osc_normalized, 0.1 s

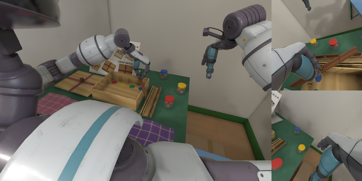R 689 -439 1081, -1 0 -100, 100 0 -1, 119, tips 21 -14 152, 30 130 154, 6 130 155. L 723 -94 953, -3 5 -100, -45 89 6, 0, tips 21 -49 153, 30 -68 154, 6 -69 154. Base. Camera 28 -269 1376, 77 23 -60, 29 -96 1

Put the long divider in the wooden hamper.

[0.000, 0.000, 0.000, 0.000, 0.000, 0.000, -1.00, 0.000, 0.000, 0.000, 0.000, 0.000, 0.000, 0.000, 0.000, 0.000, 0.014, 0.056, -0.001, -0.002, 0.002, 0.100, 1.00, 0.000, 0.000, 0.000, 0.000, 0.000, 0.000, 0.000, 0.000, 0.000, 0.000, 0.000, 0.000]
